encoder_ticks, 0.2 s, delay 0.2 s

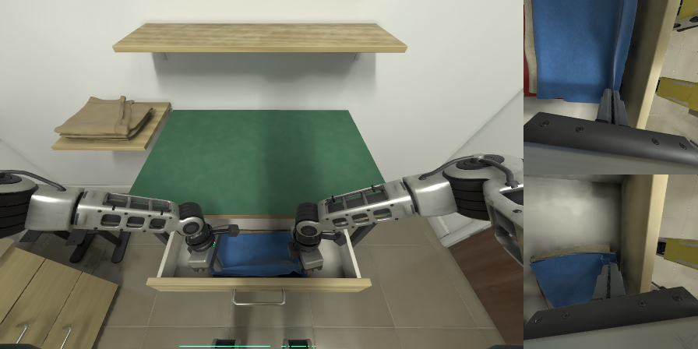R joints 65 27 -119 98 71 -62 158, 278 -121 741, -22 -7 -97, -95 -20 23, 2. L joints 61 38 -114 99 76 -50 -28, 277 128 740, -24 -19 -95, -97 7 23, 2. Torso joints 481. Base. Head 0 50. Camera 117 0 1349, 64 0 -77, 0 -100 0
2790,2354,696,3161,2861,1341,3842,2,2744,2481,749,3178,2917,1482,1725,2,481,0,0,2048,2049,2617

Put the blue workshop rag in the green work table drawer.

2785,2355,693,3167,2851,1343,3852,14,2739,2484,745,3188,2902,1485,1739,14,481,0,0,2048,2049,2616
